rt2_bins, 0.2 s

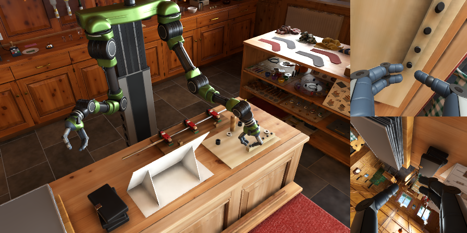R 434 -556 1146, 77 -32 -55, -9 80 -60, 41, tips 0 -30 145, 12 29 147, -12 29 147. L 745 283 918, 0 0 -100, 94 34 0, 20, tips 0 19 130, 12 -18 130, -12 -18 131. Base. Camera 1503 -664 1967, -69 43 -58, 56 83 -6

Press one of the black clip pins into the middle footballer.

0 128 128 128 128 128 128 171 128 128 128 128 128 128 128 128 128 128 128 128 128 128 128 215 128 128 128 128 128 128 128 128 128 128 128 128
